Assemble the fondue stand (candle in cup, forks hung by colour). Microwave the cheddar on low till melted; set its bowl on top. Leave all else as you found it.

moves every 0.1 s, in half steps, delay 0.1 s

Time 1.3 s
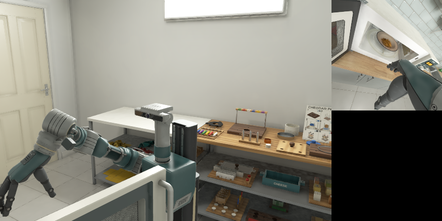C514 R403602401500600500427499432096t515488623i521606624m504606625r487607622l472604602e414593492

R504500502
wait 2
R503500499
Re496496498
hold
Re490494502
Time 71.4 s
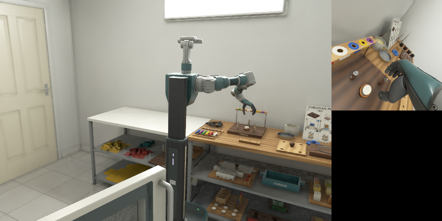C514 R679636784508600498594492468056t515512624i521582626m504582625r488583622l473585609e649554717

B499509506
B500514519
B501528538
B501542553
B500548558
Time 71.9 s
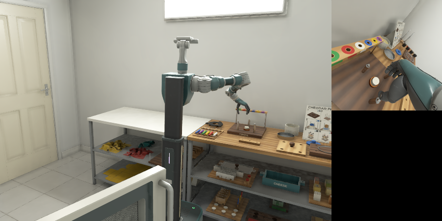C514 R668637795507600499596493473056t515512624i521582626m504582625r488583622l473585609e639555728

B500544552
B500530536
B500512516
hold
hold
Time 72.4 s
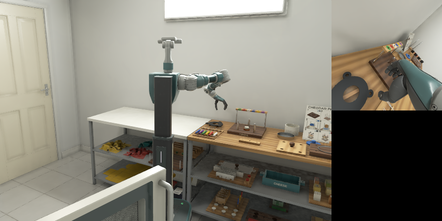C514 R630635826509600499599491489056t515512624i521582626m504582625r488583622l473585609e616554753

hold
hold
hold
hold
hold
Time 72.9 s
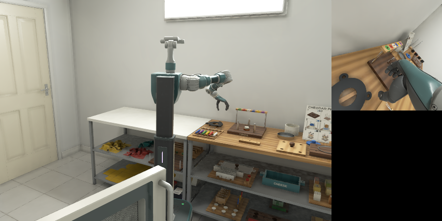C514 R633636825508600499599492488056t515512624i521582626m504582625r488583622l473585609e617554753

hold
hold
hold
R499522513
R503550528
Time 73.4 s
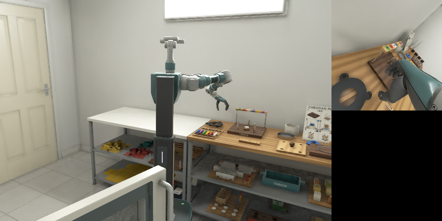C514 R633636824508600499599492488056t515512624i521582626m504582625r488583622l473585609e617554753

R506570540
R507572543
R507574543
R506572540
R503568528
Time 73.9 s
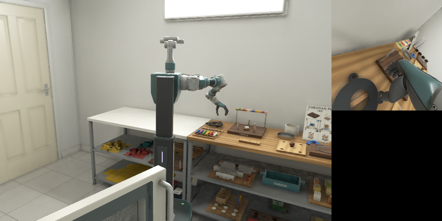C514 R635653834508600499599492488056t515512624i521582626m504582625r488583622l473585609e608566764

R501560513
R498536504
hold
hold
R497498497
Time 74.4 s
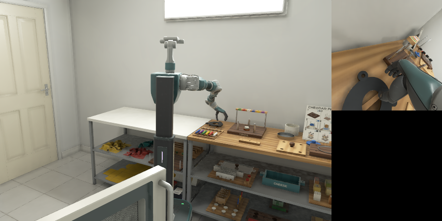C514 R636665839508600499599492488056t515512624i521582626m504582625r488583622l473585609e600577769

R497500497
R497516497
R497530497
R497536497
R497528497
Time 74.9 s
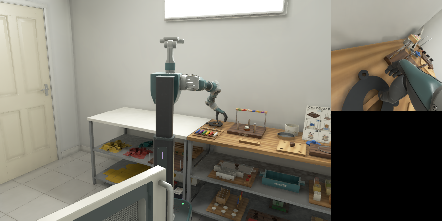C514 R636669839508600499599492488056t515512624i521582626m504582625r488583622l473585609e599579770

R497526497500498500500
R497520497
R497512497
R496502498
hold
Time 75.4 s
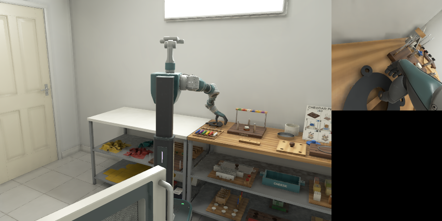C514 R636675839508600499599492489056t515512624i521582626m504582625r488583622l473585609e596585771

hold
Rt500503500i500497500m500497500r500497500l500497500
Rt500505500i500495500m500495500r500495500l500495500
Ri500495500r500495500l500495500
Rt500504500i500495500m500495500r500495500l500495500
Rt500504500i500495500m500495500r500495500l500495500
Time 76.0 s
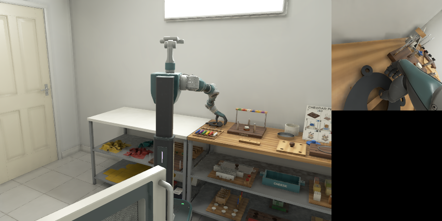C514 R636675839508600499599492489047t515516624i521578626m504577625r488578622l473580609e596585771

Rt500504500i500495500m500495500r500495500l500495500
Rt500504500i500494500m500495500r500495500l500495500
Rt500504500i500494500m500495500r500494500l500495500
Rt500499500i500494500m501500500r500494500l500495500
Rt501506499i500497499m500498499r500495500l500495500
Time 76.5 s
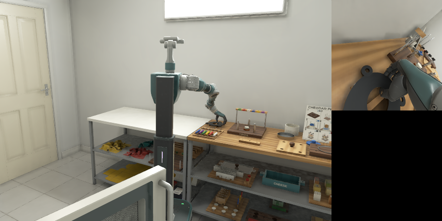C514 R636675839508600499599492489037t515519625i521570626m504571626r488570622l473572609e596585771

Rt502519496i499492498m500496499
Rt503531491i499487496m500492497
R497496497t503532490i499484495m501491497
R499486497t503531490i499482495m501489497r500498500l500498500
R499474497r500495498
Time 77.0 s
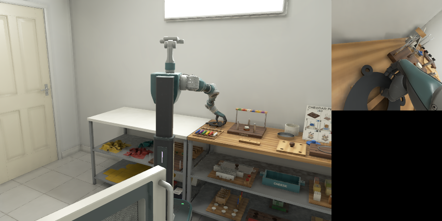C514 R636675838508600499599492489034t515522624i521570625m504571625r488566622l472568609e596585771

R496460498
R496456498r500496499
R497466497
hold
hold
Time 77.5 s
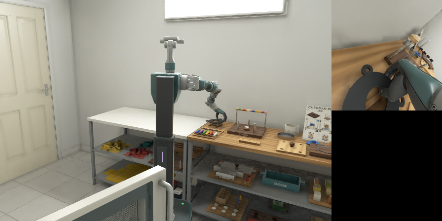C514 R636668838508600499599492489034t516521624i521570625m504570625r487563621l472566609e600579769

R498496499
hold
R496490498
R497460497
R499426497t501532490i500482495
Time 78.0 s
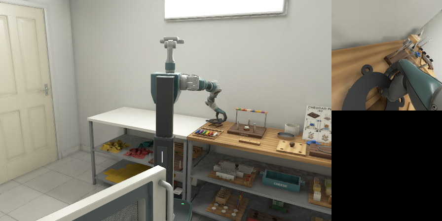C514 R636667839508600499599492489034t516521624i521570625m504570625r487563621l472566609e600578769

R499402497
R500400491501500503500
R508410473501498503500
R519430447499496502500
R532460424499494502500
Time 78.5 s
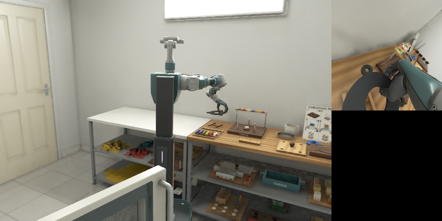C514 R637644835508600500599492490033t516521625i522569625m504570625r487563621l472566609e609563763

R537484414499492502500
R539500408498492504500e555498408
R539500408500492504500
R539502408501492503500
R539500408499492502500t500532489
